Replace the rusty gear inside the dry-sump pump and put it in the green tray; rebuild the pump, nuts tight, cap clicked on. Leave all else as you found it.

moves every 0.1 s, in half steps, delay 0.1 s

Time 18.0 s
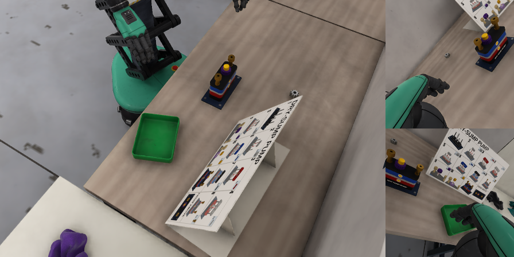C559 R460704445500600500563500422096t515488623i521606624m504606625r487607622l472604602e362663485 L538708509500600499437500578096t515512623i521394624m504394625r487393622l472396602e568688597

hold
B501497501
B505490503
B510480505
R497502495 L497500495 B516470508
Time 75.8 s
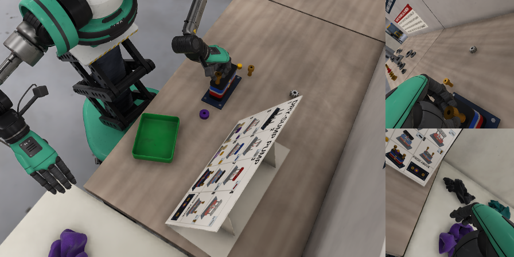C559 R414704336500600500573500432096t515488623i521606624m504606625r487607622l472604602e344706393 L526720428506600505421507439016t516469624i522439625m504437626r488444622l472442610e514656493

hold
Lt500485495i499508498m500506498
Lt500488496i499507498
L498498501
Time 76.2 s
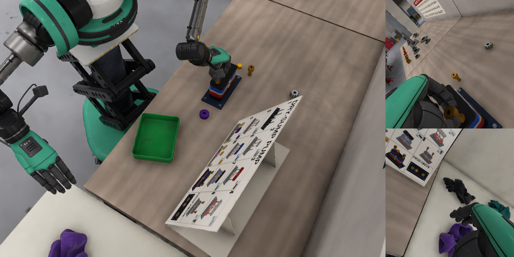C559 R414704336500600500573500432096t515488623i521606624m504606625r487607622l472604602e344706393 L526720429506600505425508434016t515469624i521439626m504437626r488444622l472442610e514656491

L500490500501502502500
L498480501500504500500
L493480499500508500500
L485490496500514500500
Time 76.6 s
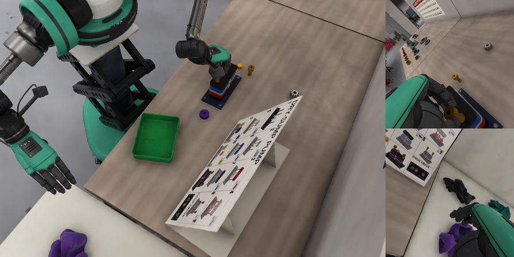C559 R414704336500600500573500432096t515488623i521606624m504606625r487607622l472604602e344706393 L526718428506600505423508436016t515469624i521439626m504437626r488444622l472442610e513655492

L476498491500524500500t500485495i499508497m501507497
L470504488500532500500t501483495i499509497
L465508486498536501500t501481494i499510497
L463512487498538501500m500508497e495488503
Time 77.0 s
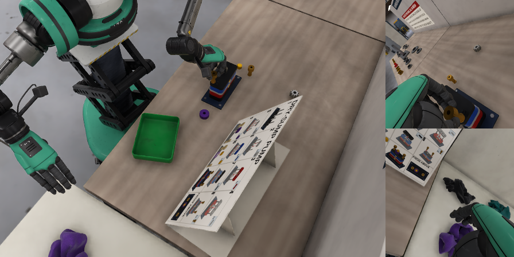C559 R414704336500600500573500432096t515488623i521606624m504606625r487607622l472604602e344706393 L520718426507600504412508452016t515469624i521439625m504436626r488444622l472442610e513654493

L463516487499538503500
L465520486501540502500t501482494m500508496
L465522488500538500500
L468524489500538500500
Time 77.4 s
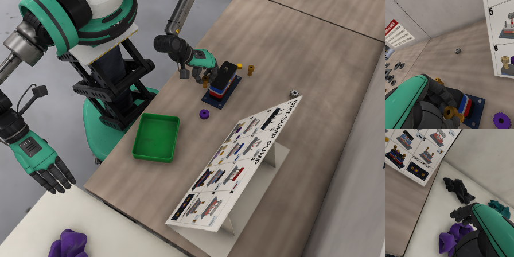C559 R414704336500600500573500432096t515488623i521606624m504606625r487607622l472604602e344706393 L513722423507600502403508478016t515468624i521439626m504436626r488444622l472442610e513653493

L469526490498538501500
L471528490498540501500
L473532490500540500500
L476534491501538502500e504502505
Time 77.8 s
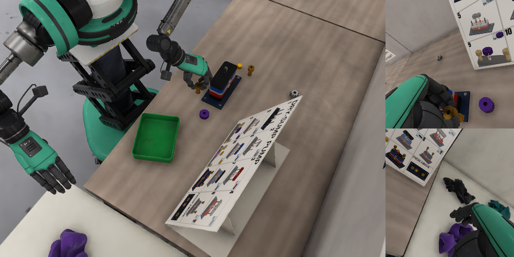C559 R414704336500600500573500432096t515488623i521606624m504606625r487607622l472604602e344706393 L507728421508600500400508505016t515468624i521439626m504436625r488444622l472442610e514654494

L480536494501538502500
L484534494498538501500
L487538495498540501500
L490538498498538501500
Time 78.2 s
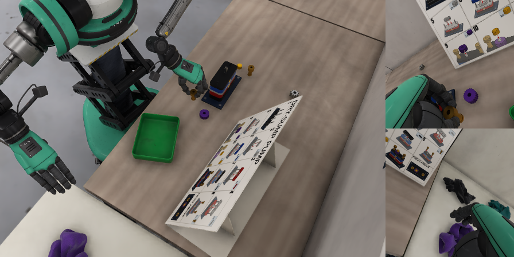C559 R414704336500600500573500432096t515488623i521606624m504606625r487607622l472604602e344706393 L504736419507600498405508531016t515468624i521439626m504436625r488444622l472442610e516655496

L493536499500534500500
L494530501500528500500
L498526501500518500500
L500522500498510501500e503504501
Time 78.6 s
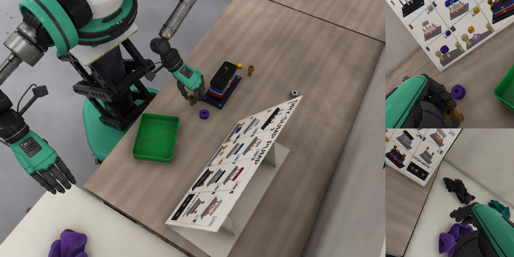C559 R414704336500600500573500432096t515488623i521606624m504606625r487607622l472604602e344706393 L503742419507600497413508549016t515468624i521439626m504436625r488444622l472442610e519658498

L500514500e499500498
L498504501
hold
hold
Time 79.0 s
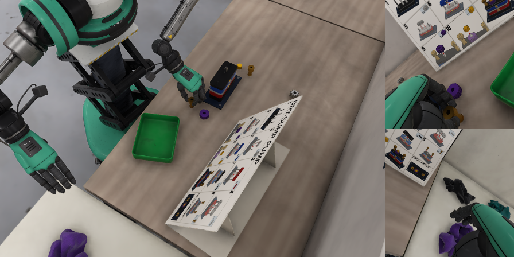C559 R414704336500600500573500432096t515488623i521606624m504606625r487607622l472604602e344706393 L502744419507600496414508551016t515468624i521439626m504436625r488444622l472442610e519658497

hold
Lt501491498i500505499m500504499
L500500500500502500500t501500500i500501500m500501500
Lt500501500i500499500m500499500r500499500l500499500
L500498500500500500500t500501500i500498500m500498500r500498500l500498500
L500488500t500501500i500498500m500497500r500497500l500497500
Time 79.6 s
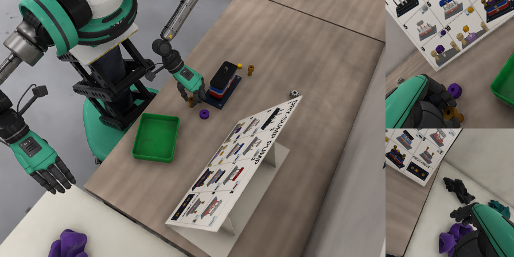C559 R414704336500600500573500432096t515488623i521606624m504606625r487607622l472604602e344706393 L503744419507600496414508551020t515471624i521437626m503435626r488443622l472441610e519658498

L500476500t500502500i500497500m500497500r500496500l500496500
L500468500t500508500i500491500m500492500r500490500l499489500
L500470500t500513500i500486500m501488500r500481500l500482500
L500482500t500517500i500483499m501484499l499481500
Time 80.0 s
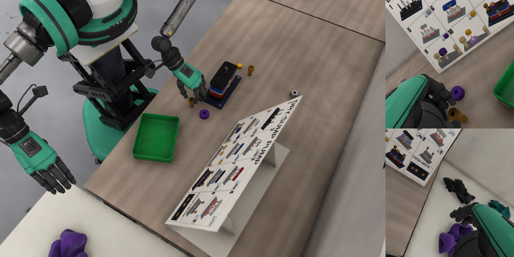C559 R414704336500600500573500432096t515488623i521606624m504606625r487607622l472604602e344706393 L502739419507600496414508551035t514477624i521429626m503427626r488433622l471430610e519656499

Lt500518500i500483499m501483499r500482500l500482500
Lt500519500i500483500m500482500r500483501l501484498
Lt501519500i500485500m500482500r500482500l502485496
Lt501518499i500486500m500483500r500478499l502488495
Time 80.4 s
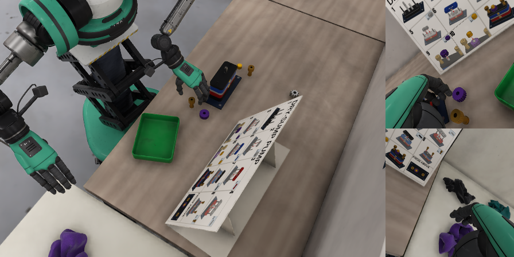C559 R414704336500600500573500432096t515488623i521606624m504606625r487607622l472604602e344706393 L502738419507600496414508551079t515500625i521407626m504405626r488410623l472408608e519656500

Lt501512498i500490499r500489499
Li500492499r500493500l500494497
Li501496499r500514501l499500500
Li502497499m501499500r500541491l502527504
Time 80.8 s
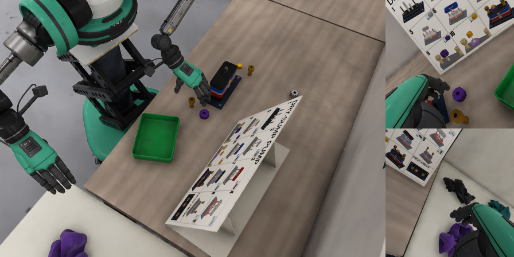C559 R414704336500600500573500432096t515488623i521606624m504606625r487607622l472604602e344706393 L502738419507600496414508551096t516511623i521395625m504394625r488400622l473399604e519656500

Li502499500m502499500r502560462l506556490
Li502499500r502546446l506558463
Lm501500500r502521455l504534454
Ll501508466
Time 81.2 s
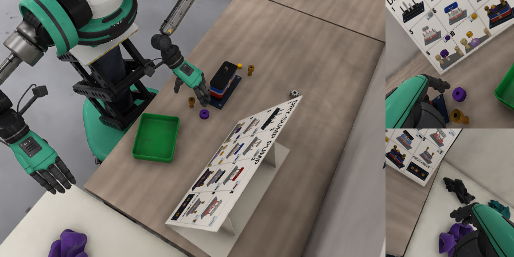C559 R414704336500600500573500432096t515488623i521606624m504606625r487607622l472604602e344706393 L502738419507600496414508551096t515512623i524395625m506393625r490460572l478463575e519656500

Ll500499488
Lr500500498l501500498
Ll501500498
L501498502t500496501i500502500m500501500l501499497
L504486503t500489502i500507501m500507500l500499497
L510468506501500502500i500510500m500512500
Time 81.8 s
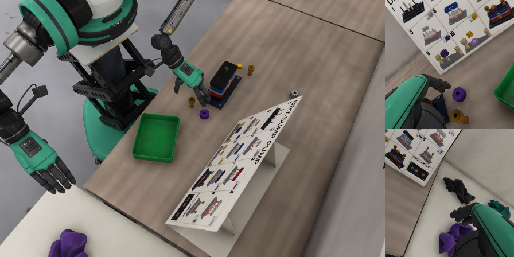C559 R414704336500600500573500432096t515488623i521606624m504606625r487607622l472604602e344706393 L503738419507600496414508551096t516510623i524398626m506394625r490460566l479461560e519656500

L531450519502500504500t499494501i500504499m500505500
L556442538t500493501i500497499r500500499e518478576
L576446553502500504500t500499500i500496499m500503500r500499500e523484595
L587460563504500505500t500501500i500500499m500501500e525496603
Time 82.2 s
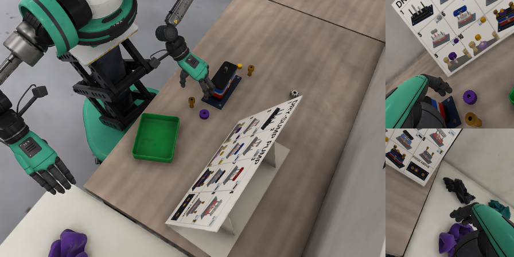C559 R414704336500600500573500432096t515488623i521606624m504606625r487607622l472604602e344706393 L510728424505600497414506551083t515500625i524402626m506401625r490460566l479461559e523652514

L591478565504500505500t500495500i500506500m500505500r500500499l500500499e526514601
L589494562503500505500t500500499i500501500m500502500r500500501l501500500e521524592
L571508548t500498500i500502500r500501500e515524568
L547520533501500502500t500503500i500500499r500500501l500500501e510522540
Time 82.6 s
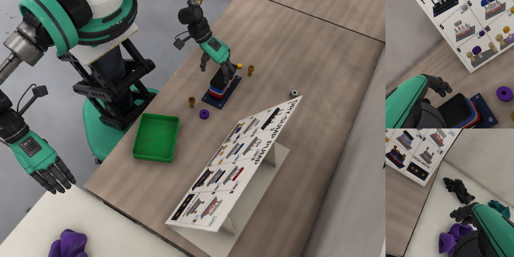C559 R414704336500600500573500432096t515488623i521606624m504606625r487607622l472604602e344707393 L528725437501600499414502551077t515498625i524405626m506406625r490460566l479461559e527656532

L521520517503500501500t500502500i500501500e505512515
L507510506
hold
L500498500
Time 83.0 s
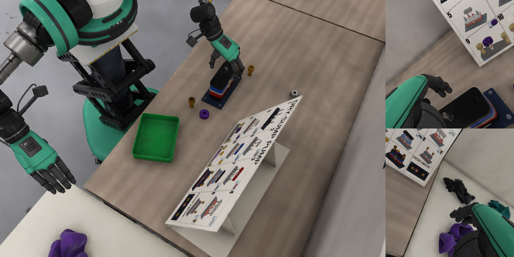C559 R414704336500600500573500432096t515488623i521606624m504606625r487607622l472604602e344707393 L532728440500600500414500551080t515500625i523406625m506406625r490460566l478461560e528657534

hold
L501502502t500497500i500503500m500504500
L500510500t500491500i500509500m500509500
L500516500497500499500t500497500i500501500m500502500
L500518500t500501500i500499500m500501500
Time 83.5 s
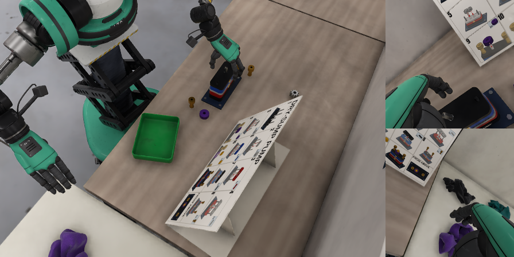C559 R414704336500600500573500432096t515488623i521606624m504606625r487607622l472604602e344707393 L532729440501600500414501551069t515495625i523412626m506411625r490460566l478461560e528658534

L501514502t500498500i500503500m500504500
L500508500i500504500m500505500
L500504500m500505500
Lt500496500i500503500
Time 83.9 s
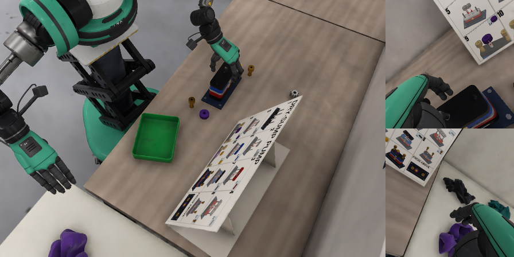C559 R414704336500600500573500432096t515488623i521606624m504606625r487607622l472604602e344707393 L533731440501600499414501551065t515494625i523413626m506415625r490460566l478461560e529659534

Lt500494500i500503500m500504500r500500499l501500499
Lt500501500i500499500m501500500l501500500
Lt500498500i500501500m500501500
Lt499500500m500501500r500500501
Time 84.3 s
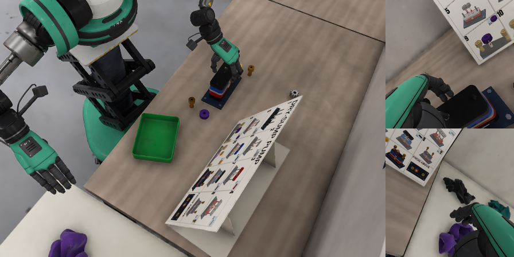C559 R414704336500600500573500432096t515488623i521606624m504606625r487607622l472604602e344707393 L533731440501600499414501551060t515491625i523415626m506417625r490460566l479461560e529659534

Lt500496500i500504500m500505500
Lt500496500i500504500m500505500
L500500500t500496500i500504500m500505500
L500500500500498500500t500496500i500504500m500500499
Lt500501500i500505500
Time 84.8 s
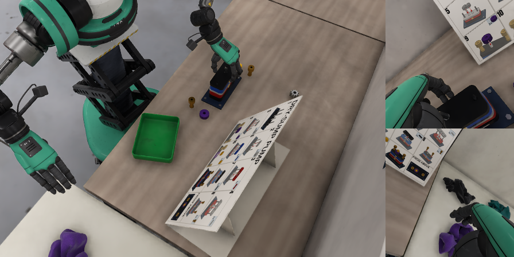C559 R414704336500600500573500432096t515488623i521606624m504606625r487607622l472604602e344707393 L533732440501600499414501551053t515488625i523419626m506421626r490460567l479461560e529659534

Li500505500m500499500
Lt500495499i500502499m500503500r500500499
L498500501500502500500t501485498i500505499m500507499r500500497l500500498
Lt502477497i499509499m500510498l500500497
Lt502478497i499510499m500510498r500500497l501500497
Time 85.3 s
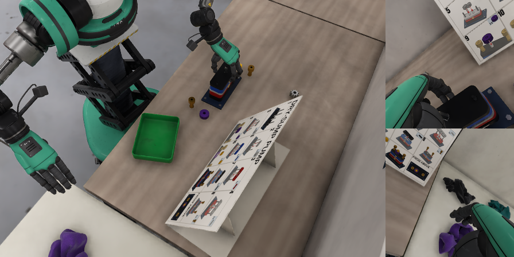C559 R414704336500600500573500432096t515488623i521606624m504606625r487607622l472604602e344707393 L533732440501600499414501551050t515486624i524421625m506421625r490460565l479461559e529659534

Lt501478496i499512498m500512497r500500497l501500497
L500494500i499513498r500500497
L500476500r500500497l500500498
L500454500r500500497l500500498
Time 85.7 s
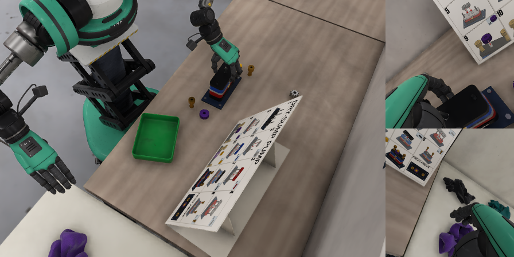C559 R414704336500600500573500432096t515488623i521606624m504606625r487607622l472604602e344707393 L533731440501600499414501551049t515485624i524422625m507422625r490460561l479461555e529659534

L500436500e488476512
L502430499r500499497l500499498
L507440497
L519462493
